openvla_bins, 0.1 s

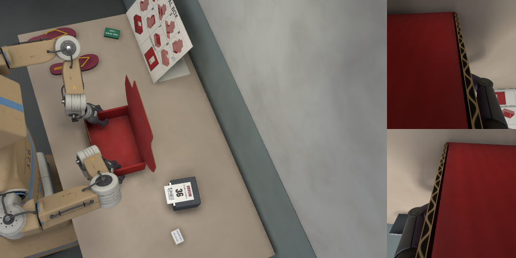R -310 187 1777, 35 20 91, -32 -89 32, 10, tips 0 -17 146, 0 9 145. L -394 -48 1856, 35 17 92, -33 -90 29, 5, tips 0 14 146, 0 -7 146. Base. Camera 1760, 19 -38 -91

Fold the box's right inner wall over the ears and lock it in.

128 128 127 128 128 128 21 128 127 128 128 129 128 128 127 128 128 128 128 0 128 128 128 128 128 128 128 128 128
